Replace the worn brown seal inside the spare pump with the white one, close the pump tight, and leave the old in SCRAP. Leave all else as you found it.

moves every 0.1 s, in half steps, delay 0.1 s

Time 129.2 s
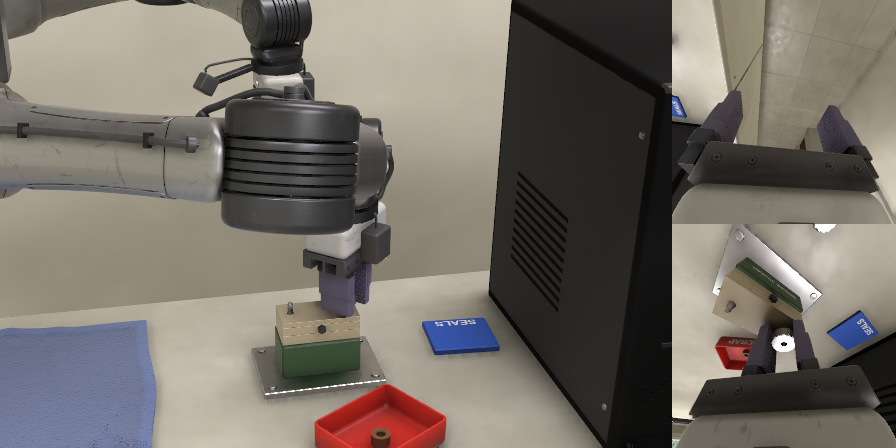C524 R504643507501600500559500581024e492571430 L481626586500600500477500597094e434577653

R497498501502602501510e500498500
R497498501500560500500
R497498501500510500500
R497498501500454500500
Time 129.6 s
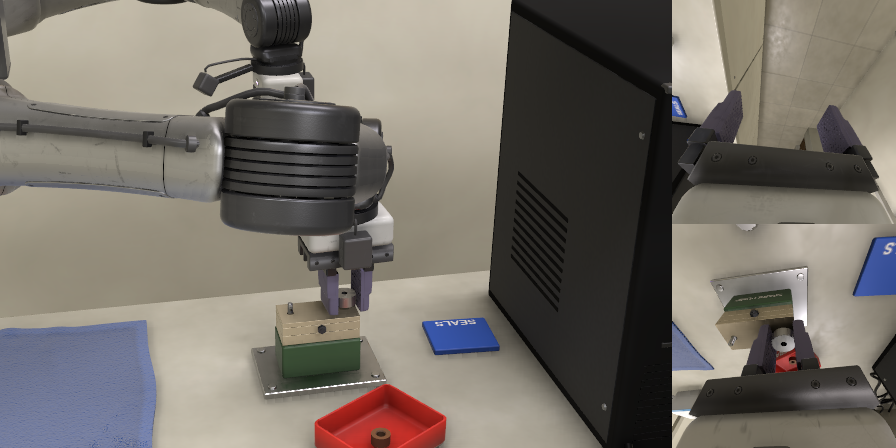C524 R504643507500600500597500526024e492571430 L481626586500600500477500597094e434577653

R497498501500410500500
R500500500500392500500e499494502
R502500501500390500500
R500500500500388500500
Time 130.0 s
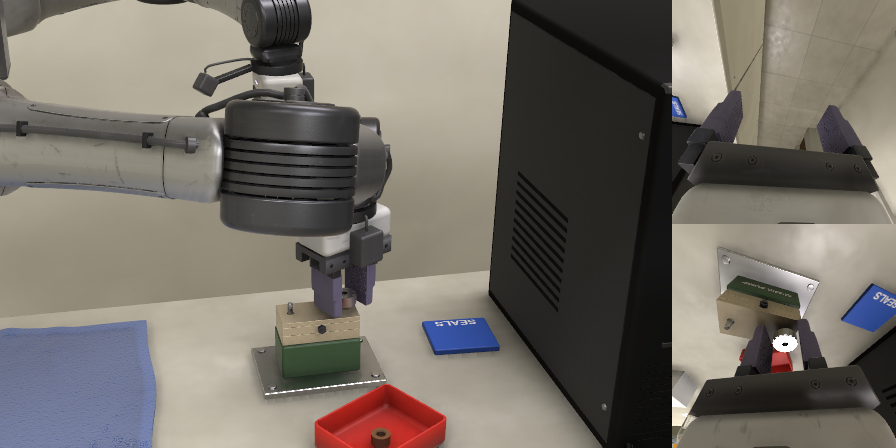C524 R503643507500600500570500572034e492571430 L481626586500600500477500597094e434577653

R500500500500388500500e500498500
R501500498500390500500
R500500500500390500500
R500502500500390500500e500496500
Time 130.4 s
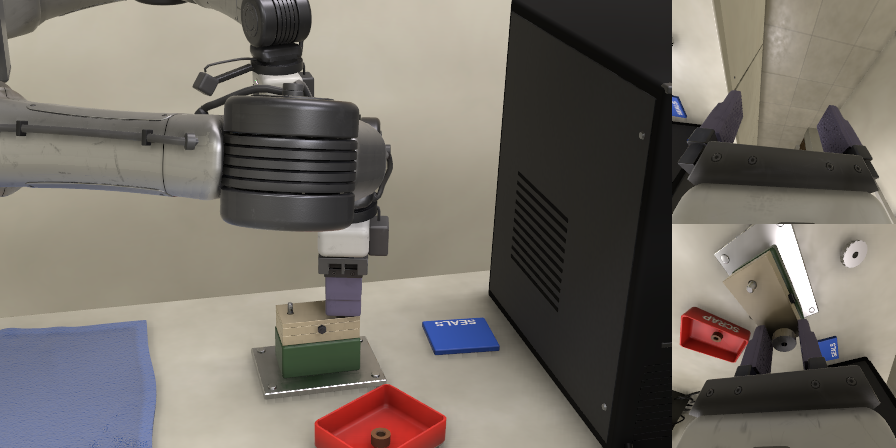C524 R504643507500600500494500600034e492570430 L481626586500600500477500597094e434577653

R500500500500390500500
R500498500498390499500
R500500500498390499500e501496503
R500500500500388500500
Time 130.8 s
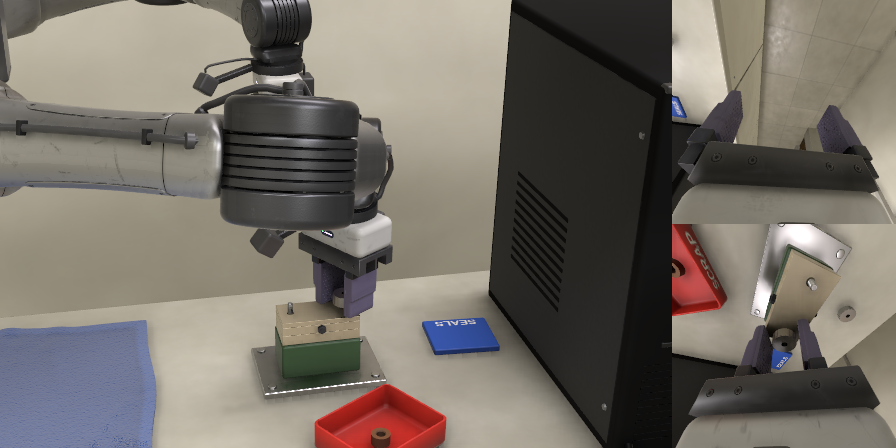C524 R504643507500600500423500563034e492570430 L481626586500600500477500597094e434577653

R500500500500390500500
R500500500500390500500e501496504
R500500500500390500500
R500500500500390500500
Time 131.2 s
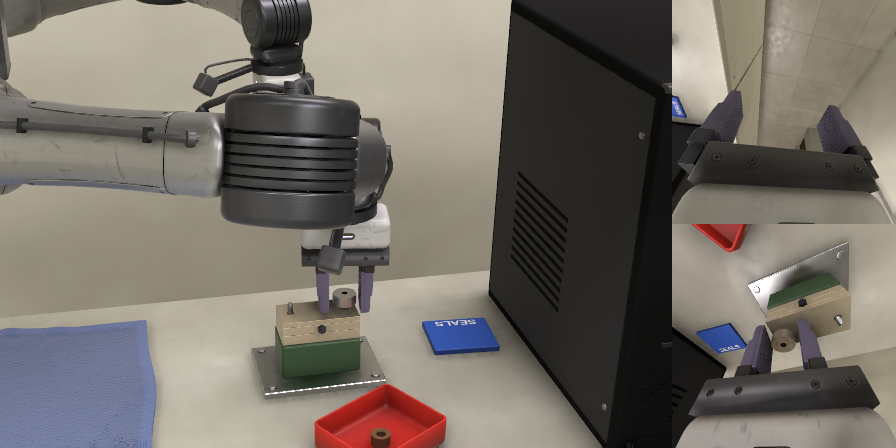C524 R503643507500600500401500485034e492570430 L481626586500600500477500597094e434577653

R500500500500390500500e500498500
R500500500500390500500
R500500500500388500500
R500500500500390500500e501496504
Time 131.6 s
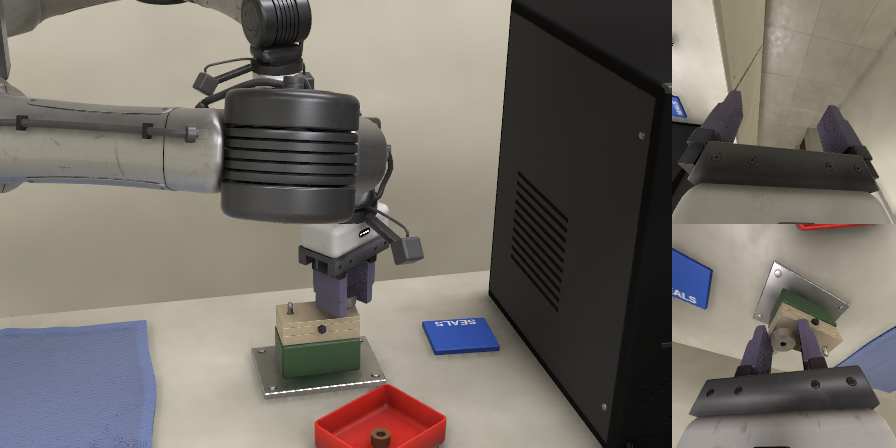C524 R503643507500600500444500417034e492569430 L481626586500600500477500597094e434577653

R500500500500390500500
R500500500500390500500
R500500500500390500486e500498500
R500500500500388500500
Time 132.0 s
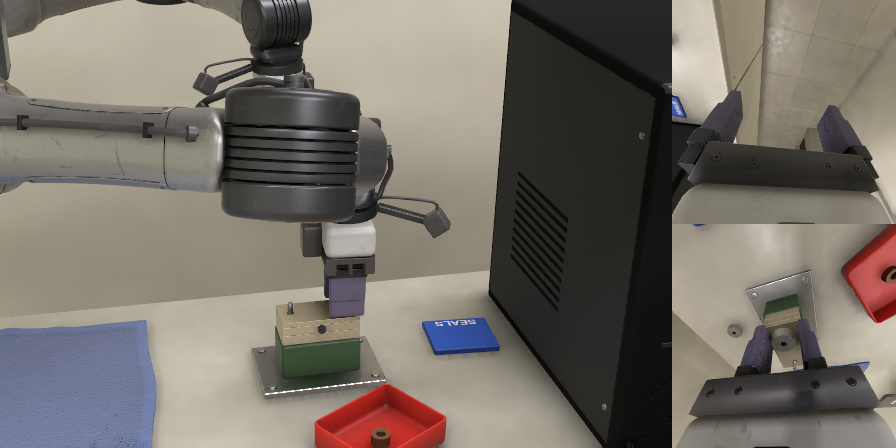C524 R503643507500600500523500403034e492569431 L481626586500600500477500597094e434577653

R500500500500396500500
R500500500500436500500
hold
R500500500500496500500
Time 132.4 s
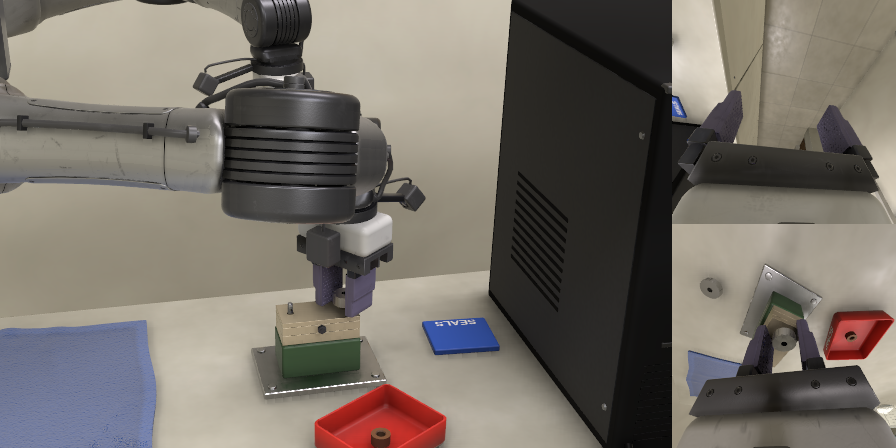C524 R503643507500600500580500440027e492569431 L481626586500600500477500597094e434577653

hold
hold
R500500500500502500493
R500500500500500500504e501492504
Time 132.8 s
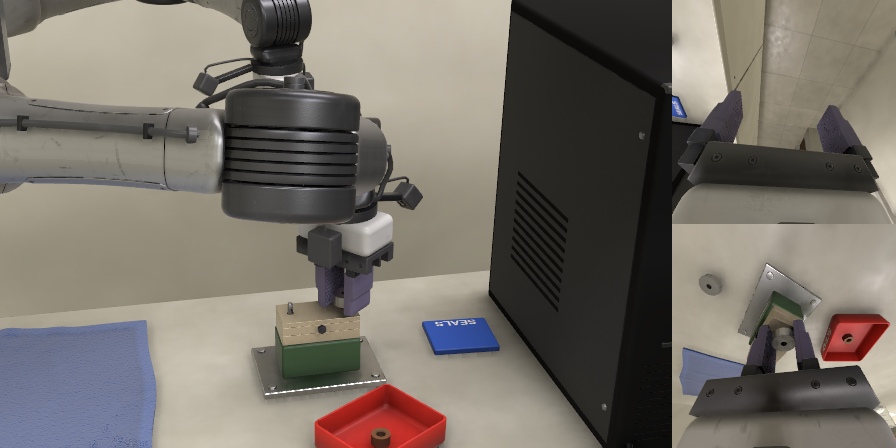C524 R503643507500600500581500441025e492569431 L481626586500600500477500597094e434577653

hold
hold
R500500500500548500500
R500500500500594500500
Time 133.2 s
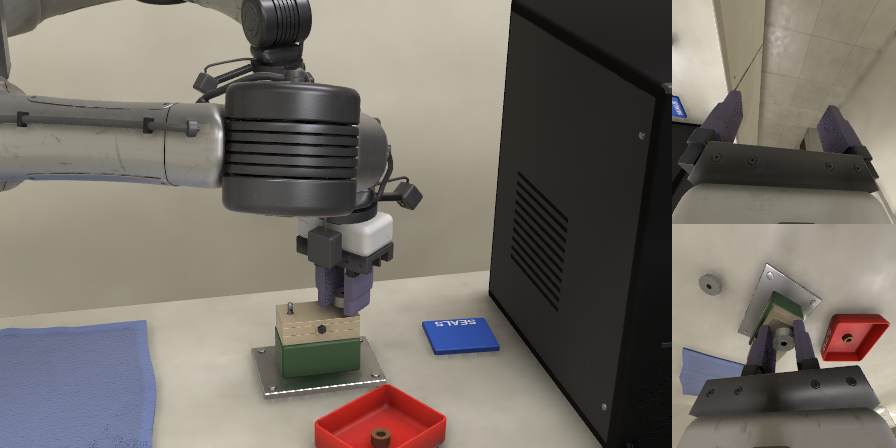C524 R503643507500600500578500438024e492568431 L481626586500600500477500597094e434577653

R500500500500610500500e500500500
R500500500500610500500
R500500500500610500500
R500500500500610500500e500500500
